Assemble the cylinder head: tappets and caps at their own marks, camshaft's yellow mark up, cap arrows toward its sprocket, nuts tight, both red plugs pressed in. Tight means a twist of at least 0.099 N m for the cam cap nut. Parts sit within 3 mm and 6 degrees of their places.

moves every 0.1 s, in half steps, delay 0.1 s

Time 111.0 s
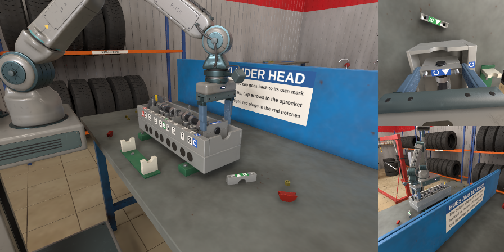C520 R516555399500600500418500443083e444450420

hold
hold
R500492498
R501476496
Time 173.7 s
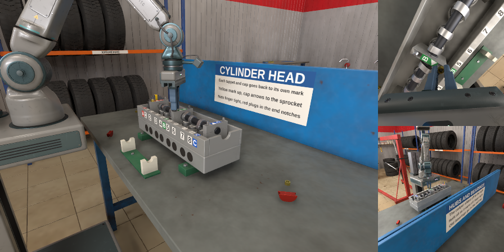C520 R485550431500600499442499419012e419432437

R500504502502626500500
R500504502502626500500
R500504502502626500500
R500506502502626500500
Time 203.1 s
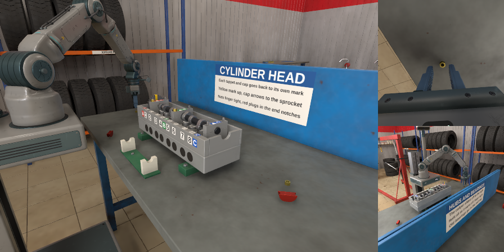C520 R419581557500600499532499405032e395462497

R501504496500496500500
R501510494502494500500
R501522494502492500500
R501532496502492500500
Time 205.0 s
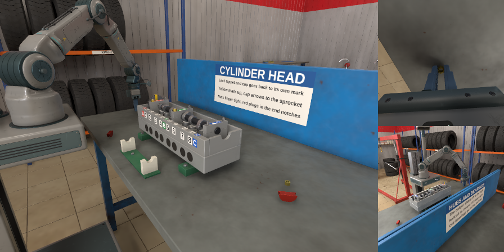C520 R420584554500600501538501407012e398460495

R547434430500460500500
R551436423498444500500
R553438421498434500500
R553440419500432500500
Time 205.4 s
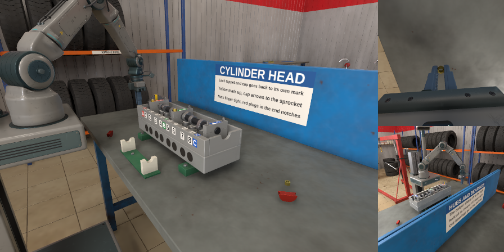C520 R430571539500600501565500424012e406447480

R556442417500432500500
R556446417500430500500
R556448417498430500500
R554448415498430500500
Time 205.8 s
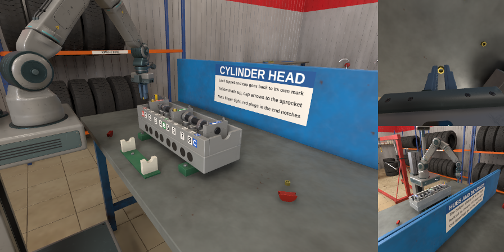C520 R441559522499600501594501465012e412438463

R556448415500432500500
R556452415500432500500
R556454414498432500500
R557456412498432500500
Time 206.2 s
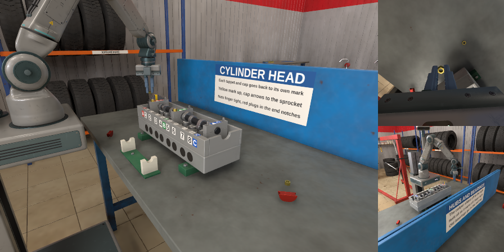C520 R452548505499600501599501513012e414432447

R559460410498432500500
R559466410500432500500
R558478414500440500500
R553492421498452500500
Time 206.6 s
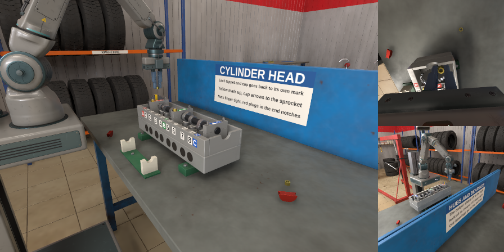C520 R465540486498600500582501558012e415430435

R538510444498470500500
R521520469
R506516489500496500500
R503506496
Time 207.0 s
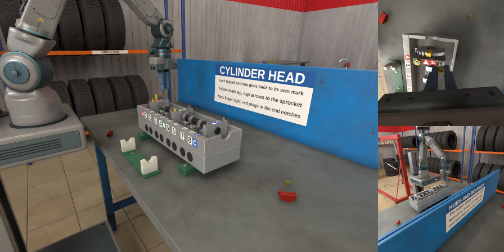C520 R471543476498600499570502572012e418431431

hold
R500500500
R500502500
R500510500500500498500
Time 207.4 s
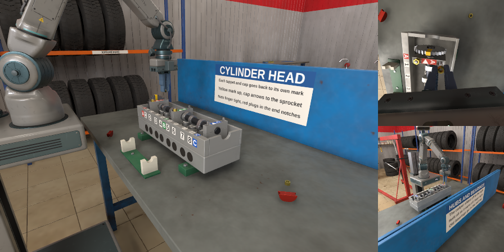C520 R472543476498600499569502572012e418431431

R500520498501500496500
R500526498
R500524500
R500520500
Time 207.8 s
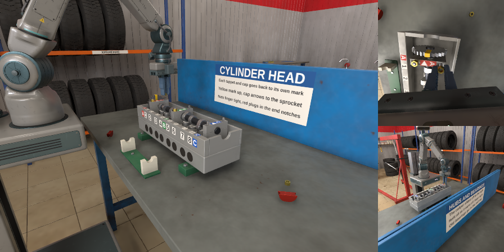C520 R472548475500600500569500572012e420432432

R500516500
R500510500
R500504500500508500500
R500502500500550500500
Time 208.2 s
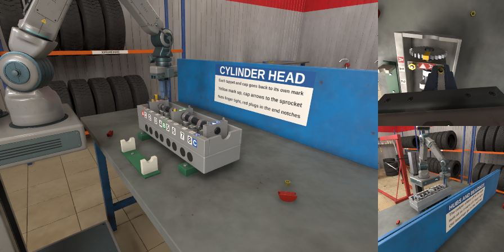C520 R472550476500600500573500568012e421433433

R500502500500596500500
R500502500502620500500
R500502500502626500500
R500502500502626500500
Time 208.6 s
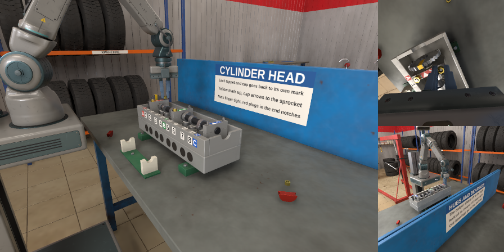C520 R472550476500600500600500502012e418432438

R498502500500626500500
R498502500500626500500
R498502500502626500500
R498502500502626500500
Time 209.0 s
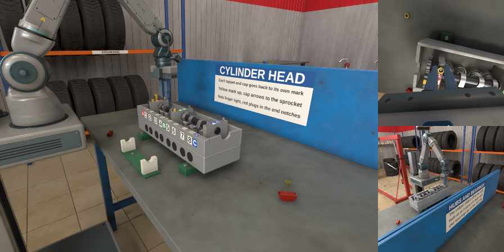C520 R472550476500600500564500423012e415432443

R498502500502626500500
R498502500502626502500
R498502500502626502500
R498502500502626502500
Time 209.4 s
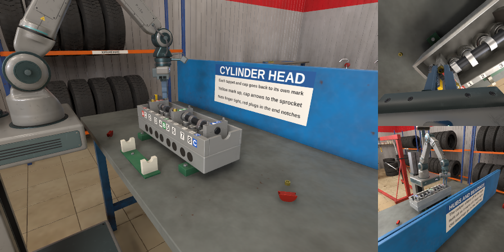C520 R472550476500600500480500402012e412432448

R498502500502624500500
R498502500502624500500
R498502500502626500500
R498504500502626502500
